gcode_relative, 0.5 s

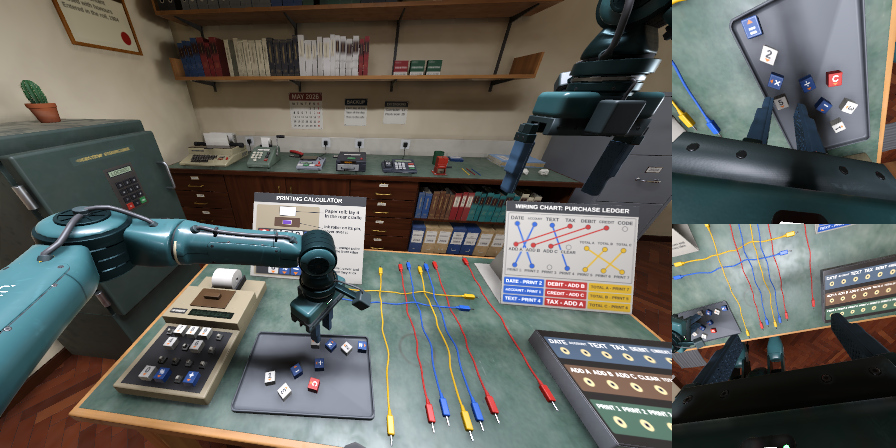R 463 -295 1198, 0 0 -100, 0 -100 0, 110. L 416 59 879, 0 0 -100, -84 54 0, 27. Base. Camera 119 6 1319, 86 6 -51, 7 -100 0

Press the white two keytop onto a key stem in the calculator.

T2 G91 G1 X0.8 Y-46.1 Z-30.1 A-0.1 B0.3 C-6.7 S27.0
